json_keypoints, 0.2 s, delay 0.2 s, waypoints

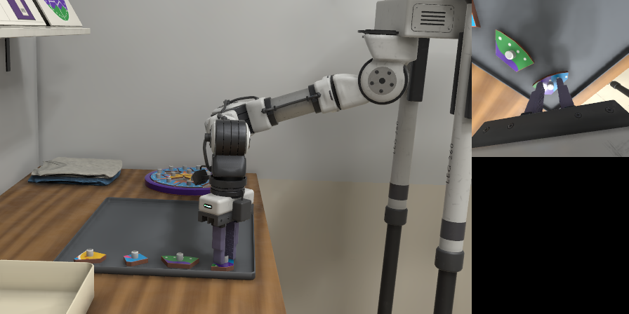R 611 256 767, 0 0 -100, -68 -74 0, 26. Base. Camera 730 1363 1184, -12 -97 -20, -99 11 4
{"arm": {"points": [610.9, 256.7, 886.7, 626.8, 273.2, 766.7, 595.9, 239.6, 766.7]}, "base": [0.0, 0.0, 0.000]}

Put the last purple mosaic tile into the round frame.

{"arm": {"points": [610.6, 256.7, 886.5, 618.0, 263.8, 766.5, 604.4, 249.1, 766.5]}, "base": [-0.4, 0.0, 0.000]}
